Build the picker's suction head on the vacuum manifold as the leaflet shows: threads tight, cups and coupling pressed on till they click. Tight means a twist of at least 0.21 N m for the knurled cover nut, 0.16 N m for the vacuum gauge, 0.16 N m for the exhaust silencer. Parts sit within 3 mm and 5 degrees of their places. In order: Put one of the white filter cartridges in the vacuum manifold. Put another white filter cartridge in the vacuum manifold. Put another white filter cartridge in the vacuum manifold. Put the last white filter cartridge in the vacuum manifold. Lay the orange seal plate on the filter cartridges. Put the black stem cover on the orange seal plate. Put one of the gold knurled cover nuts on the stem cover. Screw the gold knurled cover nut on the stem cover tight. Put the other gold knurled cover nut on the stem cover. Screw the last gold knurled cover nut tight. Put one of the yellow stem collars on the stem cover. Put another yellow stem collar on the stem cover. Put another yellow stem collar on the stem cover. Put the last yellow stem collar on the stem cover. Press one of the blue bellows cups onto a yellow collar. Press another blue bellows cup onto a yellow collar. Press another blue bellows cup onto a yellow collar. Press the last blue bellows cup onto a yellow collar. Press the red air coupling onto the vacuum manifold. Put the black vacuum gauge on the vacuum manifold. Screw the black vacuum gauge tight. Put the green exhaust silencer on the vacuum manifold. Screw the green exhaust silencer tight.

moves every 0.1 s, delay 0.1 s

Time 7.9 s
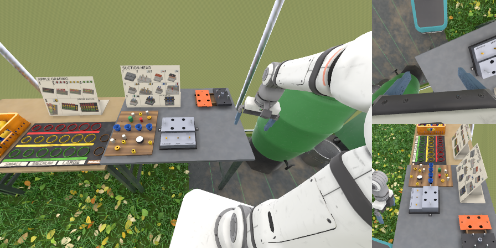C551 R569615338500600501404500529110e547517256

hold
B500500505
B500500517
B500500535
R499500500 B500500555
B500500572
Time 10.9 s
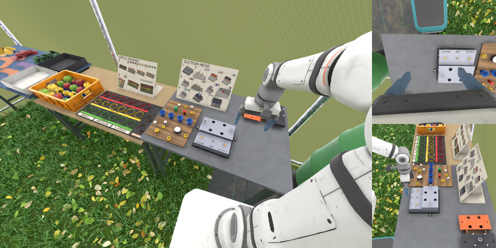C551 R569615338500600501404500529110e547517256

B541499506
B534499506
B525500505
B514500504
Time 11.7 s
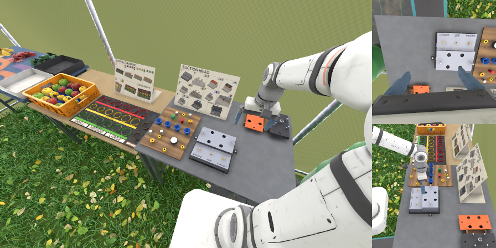C551 R569615338500600501404500529110e547517256

hold
R499500500 B500500500
R497501503
R494503508
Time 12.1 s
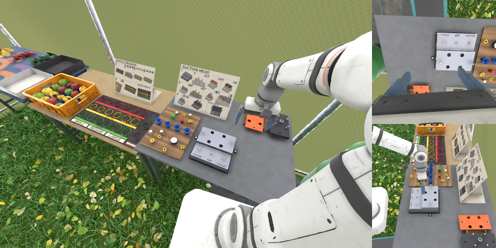C551 R569615338500600501404500529110e547517256

R488507515
R483510523500500500460
R477515531500501500460
R472518536500501500460
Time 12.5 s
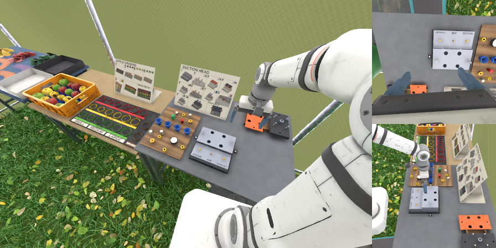C551 R564617344500600501404500530108e548518262

R469520538500502500460
R469521539500502500460
R469522540500502501460
R469522540501502501461
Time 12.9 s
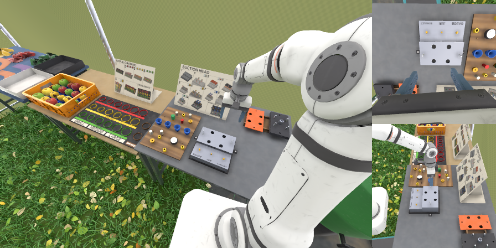C551 R552625359501600500405501532072e547521278

R469522539501502500500
R470523538501502500500
R470524539500502500500
R470525539500502501500
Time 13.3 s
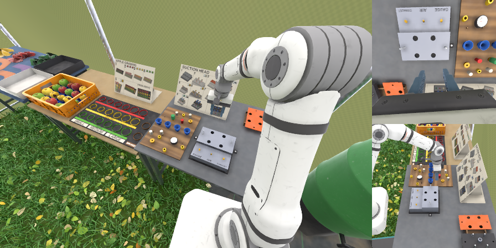C551 R539634375501600500406501534036e543529296

R470525538501502501500
R471525538501502500500
R471526538501502500500
R471528537500502500500
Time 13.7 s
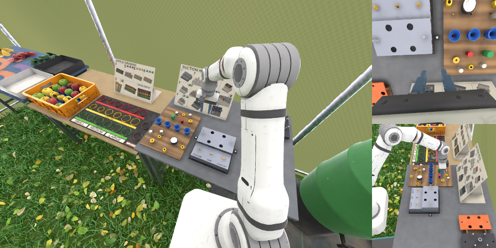C551 R527645391500600500407500537033e537540312

R472529536
R473529534501502501500
R477528530
R481527525501501500500
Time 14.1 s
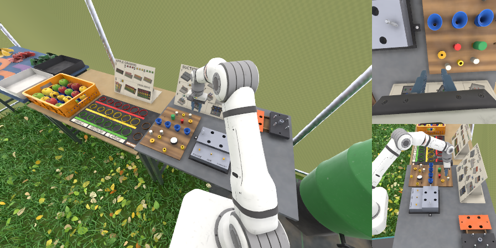C551 R515657406500600499408500540033e530555326

R486523518
R490520513
R496514507
R498509503
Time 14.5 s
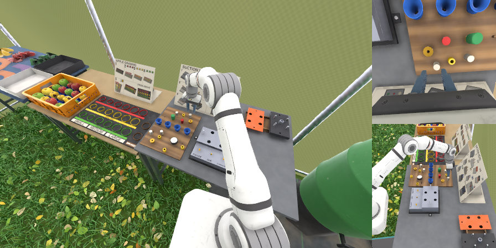C551 R509667415500600500409500540033e527567333

R499504501
hold
hold
hold
